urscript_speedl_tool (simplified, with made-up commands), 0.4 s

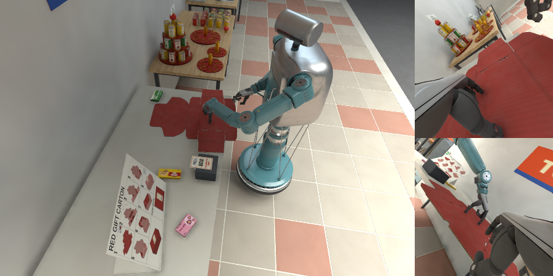R 241 1090 1290, -47 87 -15, -82 -50 -27, 27, tips 16 18 106, 16 76 108, 6 43 74. L 38 1116 1177, 0 100 0, 34 0 -94, 56, tips 15 1 124, 16 -96 126, 6 -44 74. Base. Camera 1912, 3 75 66, 100 -4 0

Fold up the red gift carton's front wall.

right: speedl(in_tool([0.000, 0.000, 0.000, 0.00, 0.00, 0.00]), a=5)
right: rq_move(184)
right: set_thumb([0.000, 0.000, 0.000])
right: set_index([0.000, 0.000, 0.000])
right: set_middle([0.000, 0.000, 0.000])
left: speedl(in_tool([0.001, 0.000, 0.001, 0.00, 0.00, 0.00]), a=5)
left: rq_move(191)
left: set_thumb([0.002, -0.045, -0.001])
left: set_index([0.001, 0.042, 0.001])
left: set_middle([0.000, 0.000, -0.011])
set_base([0.000, 0.000, 0.000])
